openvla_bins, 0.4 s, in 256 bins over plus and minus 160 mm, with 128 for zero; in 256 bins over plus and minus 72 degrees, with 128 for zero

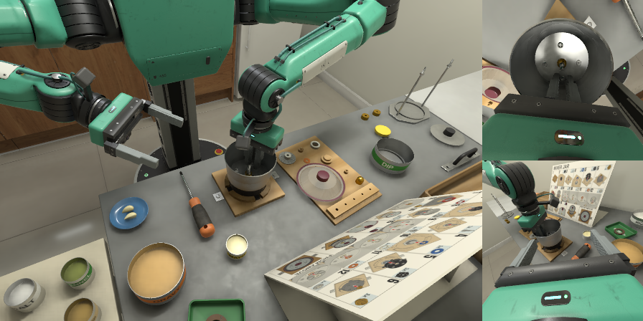R -149 -40 523, 92 38 8, -23 71 -67, 110. L 29 2 661, -5 67 74, -85 -42 32, 15. Base. Camera 550, 6 -67 -74

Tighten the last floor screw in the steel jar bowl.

128 128 128 128 128 128 255 128 123 120 130 107 105 34 128 128 128
